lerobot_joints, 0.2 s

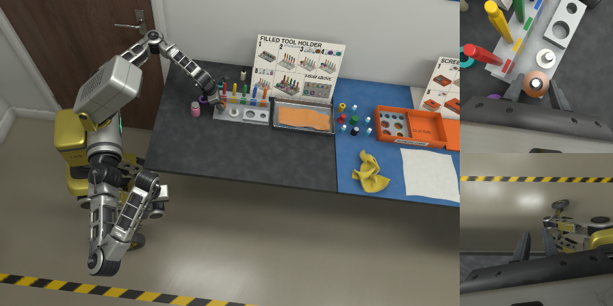R joints 115 95 -75 142 121 -115 -33, 208 -326 182, 0 0 -100, -100 7 0, 25. L joints 97 42 -99 97 -106 70 57, 553 177 75, 42 -2 -91, -5 -100 0, 49. Torso joints 305. Base. Camera 317 -815 1387, 15 48 -87, 98 -20 6
{"right_j1.pos": 114.5, "right_j2.pos": 95.5, "right_j3.pos": -75.4, "right_j4.pos": 141.5, "right_j5.pos": 121.2, "right_j6.pos": -114.9, "right_j7.pos": -33.3, "right_grip.pos": 22, "left_j1.pos": 97.3, "left_j2.pos": 41.6, "left_j3.pos": -98.9, "left_j4.pos": 97.2, "left_j5.pos": -105.9, "left_j6.pos": 70.5, "left_j7.pos": 56.8, "left_grip.pos": 44, "t1.pos": 305.3, "forward.pos": 0.0, "left.pos": 0.0, "turn_left.pos": 0.0}

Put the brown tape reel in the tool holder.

{"right_j1.pos": 114.5, "right_j2.pos": 95.5, "right_j3.pos": -75.4, "right_j4.pos": 141.5, "right_j5.pos": 121.2, "right_j6.pos": -114.9, "right_j7.pos": -33.3, "right_grip.pos": 22, "left_j1.pos": 96.9, "left_j2.pos": 41.4, "left_j3.pos": -99.1, "left_j4.pos": 97.2, "left_j5.pos": -106.3, "left_j6.pos": 70.2, "left_j7.pos": 57.1, "left_grip.pos": 35, "t1.pos": 305.3, "forward.pos": -0.1, "left.pos": 0.0, "turn_left.pos": 0.0}
